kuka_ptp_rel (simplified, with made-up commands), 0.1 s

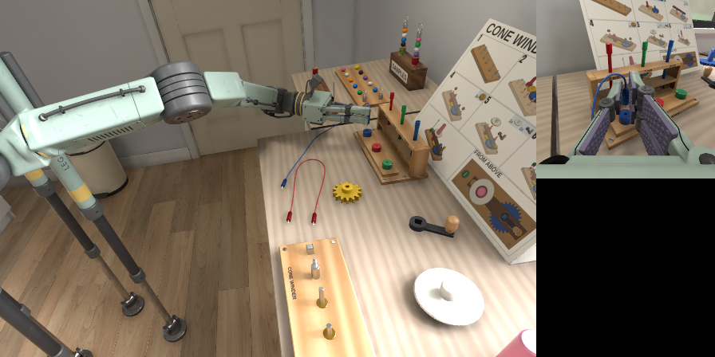R joints -45 97 -129 63 -149 89 120, 691 621 861, 99 12 -6, 12 -99 2, 8. Torso joints 608. Camera 927 -107 1286, -48 61 -63, 84 52 -13

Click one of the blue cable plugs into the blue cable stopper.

PTP_REL {A1 0.03, A2 -0.27, A3 -0.12, A4 -0.10, A5 -0.16, A6 -0.06, A7 0.21}
GRIP(0.0)
